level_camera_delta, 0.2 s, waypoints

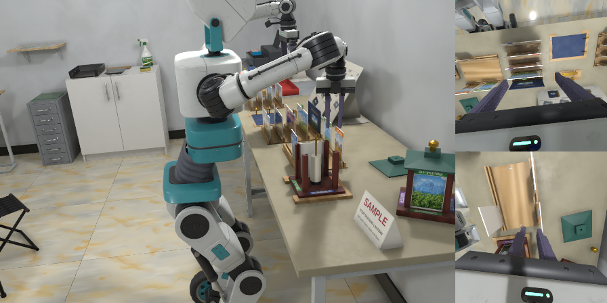R 345 474 1365, -1 100 0, 98 1 -20, 30. L 244 342 1771, 0 100 0, -13 0 99, 128. Base. Camera 634, -3 37 93, 100 7 0

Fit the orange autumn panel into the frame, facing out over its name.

R526506530501467499500 L500500500500500500500 B500500500
